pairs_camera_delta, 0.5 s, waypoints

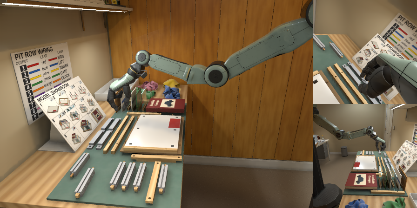R -177 12 1112, -1 94 35, -99 4 -15, 20, tips 19 37 149, 30 75 150, 8 76 150, -13 48 80. Base. Camera 581, -3 -93 -36

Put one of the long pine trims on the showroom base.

position x=-33 y=-32 z=+29 rotation rx=+0.2 ry=+15.1 rz=+6.7 thumb thumb_x=+0 thumb_y=+0 thumb_z=+0 index index_x=+0 index_y=+0 index_z=+0 middle middle_x=+0 middle_y=+0 middle_z=+0 ring ring_x=+0 ring_y=+0 ring_z=+0
